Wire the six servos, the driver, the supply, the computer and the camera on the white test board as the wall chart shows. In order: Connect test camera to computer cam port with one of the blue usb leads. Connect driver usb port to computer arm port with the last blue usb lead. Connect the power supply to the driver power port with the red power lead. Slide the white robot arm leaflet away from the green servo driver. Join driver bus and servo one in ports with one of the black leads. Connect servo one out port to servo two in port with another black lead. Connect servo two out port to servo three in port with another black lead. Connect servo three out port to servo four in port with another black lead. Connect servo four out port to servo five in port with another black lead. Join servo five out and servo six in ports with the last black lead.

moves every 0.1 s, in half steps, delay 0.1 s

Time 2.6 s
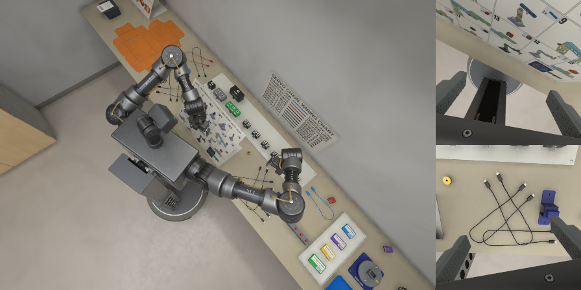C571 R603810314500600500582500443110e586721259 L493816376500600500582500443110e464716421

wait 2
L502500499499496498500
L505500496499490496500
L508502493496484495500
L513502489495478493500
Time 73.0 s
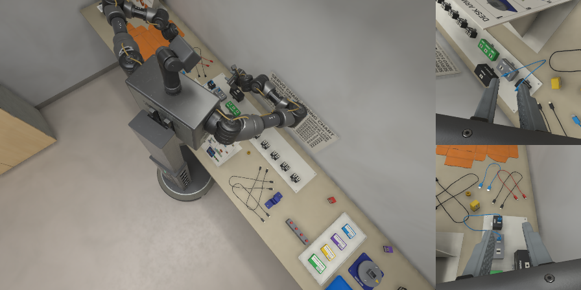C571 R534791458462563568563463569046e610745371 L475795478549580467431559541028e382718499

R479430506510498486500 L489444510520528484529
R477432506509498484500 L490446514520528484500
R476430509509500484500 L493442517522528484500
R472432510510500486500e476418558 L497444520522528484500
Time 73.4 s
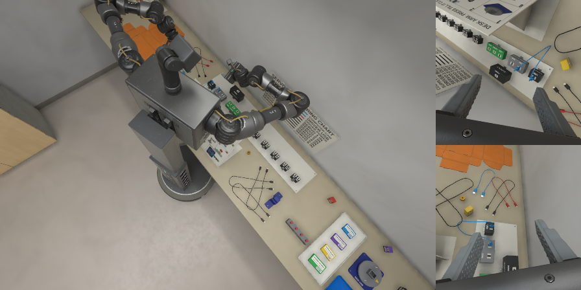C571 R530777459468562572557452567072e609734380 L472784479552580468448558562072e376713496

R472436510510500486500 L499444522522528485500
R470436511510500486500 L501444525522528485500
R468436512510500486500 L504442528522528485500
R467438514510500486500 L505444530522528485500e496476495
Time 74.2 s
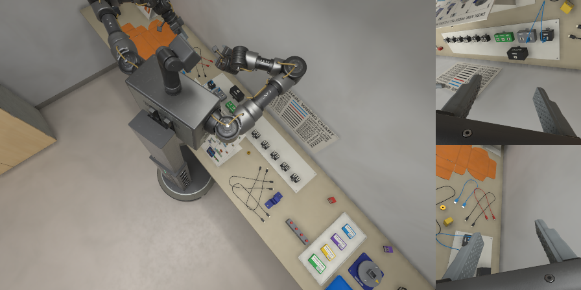C571 R518751464480555581546433558072e592699401 L473761491557578473491539592072e372705493

R462438518512500485500 L512444538525526487500
R462438518512500485500e421402512 L513444542525528487500
R462440518512502487500e418400504 L513446542525528487500
R462440518512502487500e418414502 L515446541525526487500
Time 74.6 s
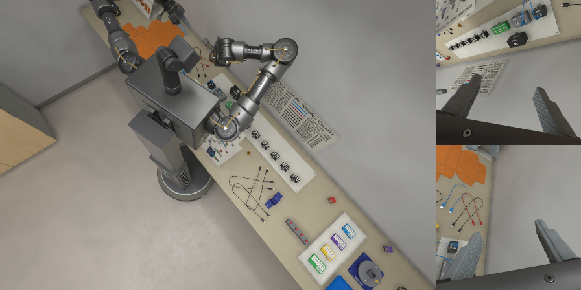C571 R510738468486550585539424552072e577681406 L475750499559576475512523597072e374700493

R459444517512500487500e422428496 L512446540525524487500
R466448517510500488500e429430487 L514452538521522488500
R474460511509500490500e445448488 L511466530516518492500
R488476507 L508480516509510497500
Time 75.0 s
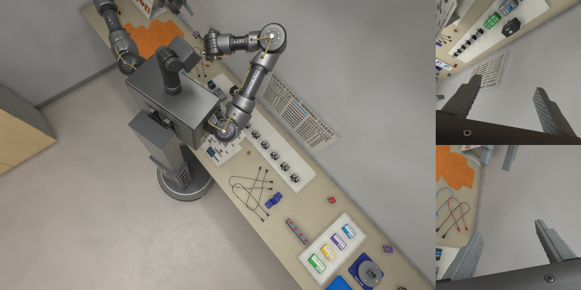C571 R502727471491544589532416545072e561665405 L478739507562575476530505595072e378695493

R496492501 L504494505504504499500
hold
L502500499
hold
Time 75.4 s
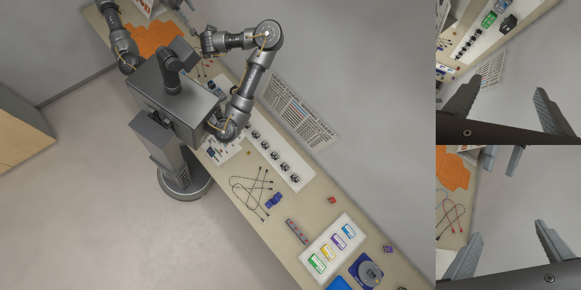C571 R500724472492542590530415543072e558662404 L479737509562575476535500594072e380693494

B500500499
B498500494
B496500487
B495500479
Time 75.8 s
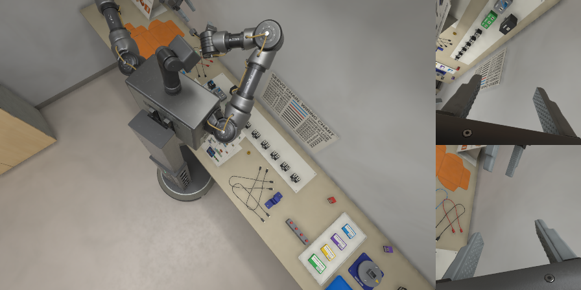C571 R500724472492542590530415543072e558662404 L479737509562575476535500593072e380693494

B493500472
R505500496500502500500 B491500465
L503500497 B489500458
B488501452
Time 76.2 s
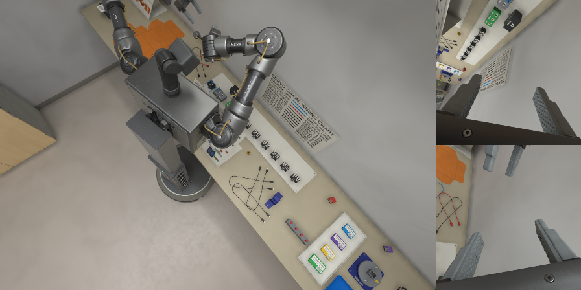C571 R507724466499543591534415540072e559661394 L488737506560575472542500591072e389693497

B486501446
B485501441
B483501436
R501498497 L503498497 B482501431
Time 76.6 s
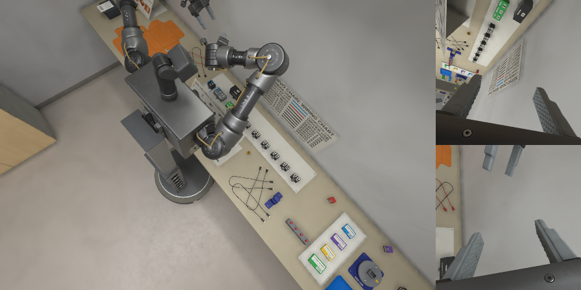C571 R519724454513543590539415535072e559661375 L507737496555575463555500583072e407693503

B481501426
B480502421
B479502419
B478502417
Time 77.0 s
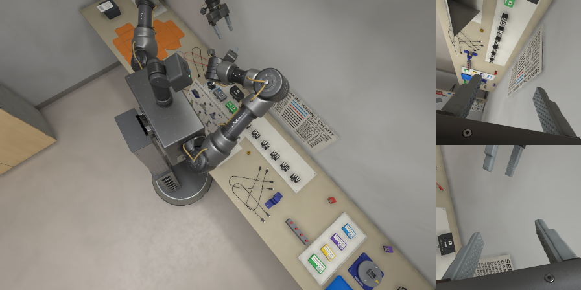C571 R533724434531543585546415526072e556661348 L529737477546575452571500570072e433693505

R499500498 B477502415
B477502412
B477502412
B477502412
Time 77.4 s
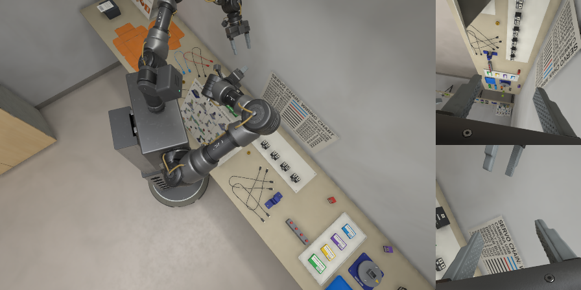C571 R543724408551543575551415514072e544661319 L550737450533575442586500550072e463693501

B477502412
B477502411
B477502413
B478502414
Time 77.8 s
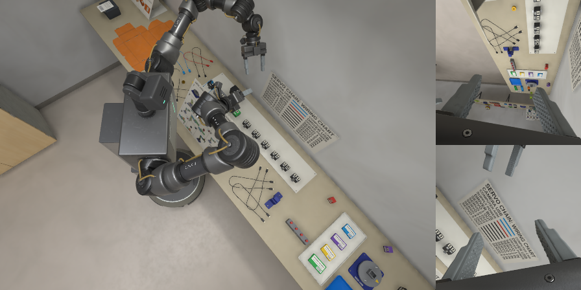C571 R546724379568543560553415501072e525661293 L563737418518575436596500527072e492693489

B479502418
B479502420
B480502423
B481502427
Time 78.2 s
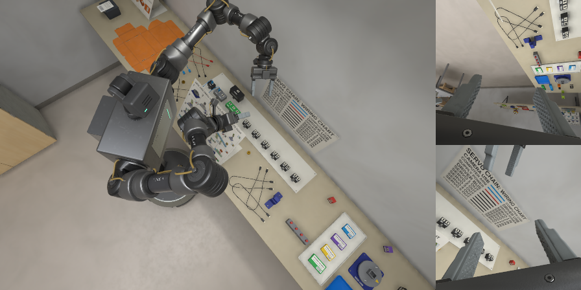C571 R542724351580542542551415488072e501661273 L568736386502575434600500503072e516693472

B482502433
B483502438
L499500503 B485501443
B487501449
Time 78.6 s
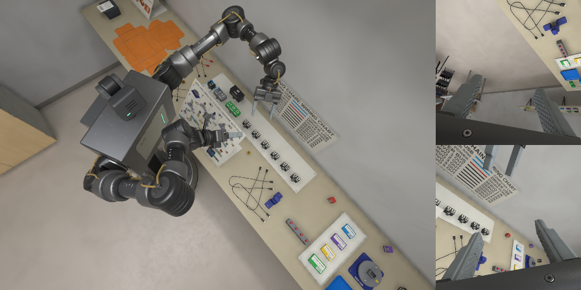C571 R534724330587542524548415478072e478661261 L566736358488575435599500483072e533693453

R501500504 B489501454
B490501459
L503500501 B491501466
L501500502 B493501473
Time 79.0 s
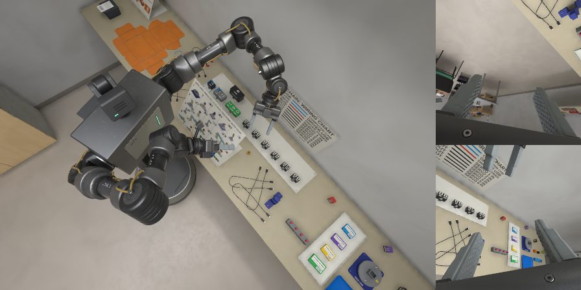C571 R526724317590542513544415472072e461661257 L562737341480575437595500470072e541693439

B495501480
B497501488
L501500504
R503500503
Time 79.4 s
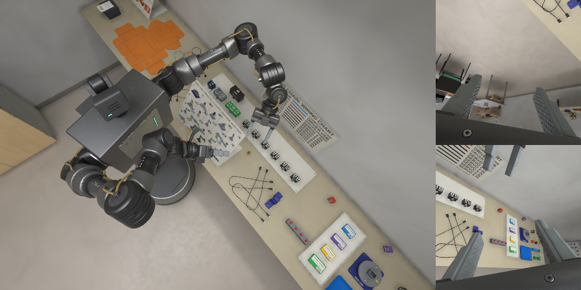C571 R521724312590542507542415469072e454661255 L559736333476575438593500464072e544693432

hold
hold
R497500499
hold
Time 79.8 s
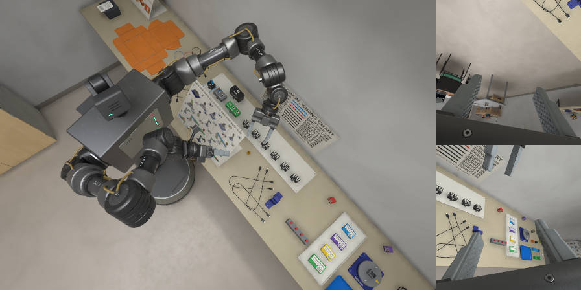C571 R522724312590543507543415469072e454661255 L560737333476575438593500464072e544693432

hold
hold
hold
B499500500
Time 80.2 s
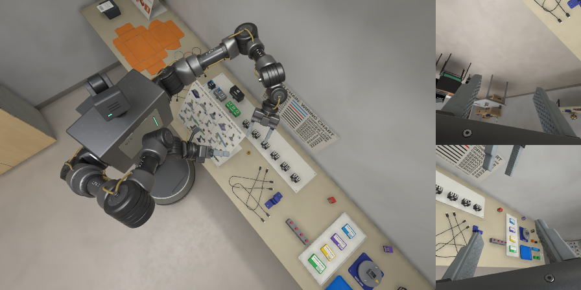C571 R522724312590542507542415469072e454661255 L559736333476575438593500464072e544693432

B495500499
B487500496
B477500495
B466500495
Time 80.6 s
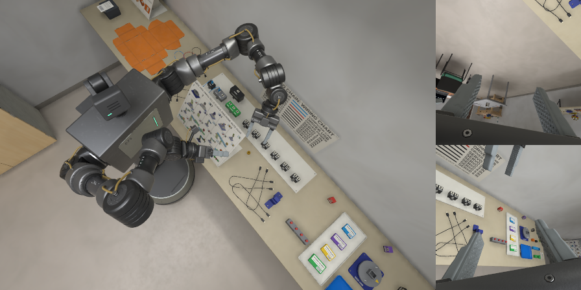C571 R521724311590543506542415468072e451661256 L558737332475575438593501463072e544693432

B457500495
B449500491
B443500489
B436500486
